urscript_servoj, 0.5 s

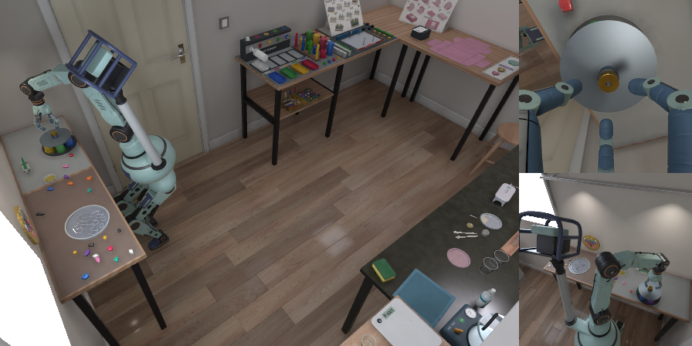R joints 45 -1 107 9 66 4, 284 -264 151, 0 0 -100, 62 -79 0, 60, tips 0 -38 146, 33 19 146, -32 20 146. Torso joints 152. Base. Camera 294 1712 1411, -42 -56 -71, -80 59 1
servoj([0.7853, -0.0161, 1.8757, 0.1561, 1.1470, 0.0675])
rq_move(148)
set_thumb([0.000, -0.038, 0.146])
set_index([0.033, 0.019, 0.146])
set_middle([-0.032, 0.020, 0.146])
set_torso([0.152])
set_base([0.000, 0.000, 0.0000])

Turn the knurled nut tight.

servoj([0.8723, -0.1051, 1.8344, 0.1592, 1.2913, 0.0001])
rq_move(147)
set_index([0.034, 0.019, 0.146])
set_middle([-0.033, 0.019, 0.146])
